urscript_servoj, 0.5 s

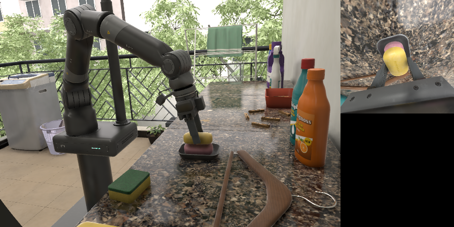R joints -47 40 26 81 -13 50 -20, 339 643 66, -1 24 -97, -100 -5 0, 54. Camera 1060 808 352, -91 -31 -28, -30 95 -7
servoj([-0.8263, 0.6964, 0.4461, 1.4126, -0.2199, 0.8739, -0.3532])
rq_move(129)

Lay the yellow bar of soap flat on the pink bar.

servoj([-0.8269, 0.6998, 0.4448, 1.4168, -0.2213, 0.8667, -0.3523])
rq_move(142)
